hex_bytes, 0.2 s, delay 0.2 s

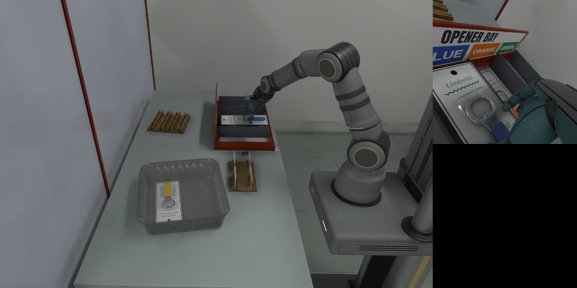R 130 659 1188, -14 99 -4, -27 0 96, 35, tips 13 7 105, 13 71 106, 5 38 53. Base. Camera 731, 0 55 83, 100 0 0

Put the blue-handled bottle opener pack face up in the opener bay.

7E58068CA800800800C09800800800800800800800800800800800800
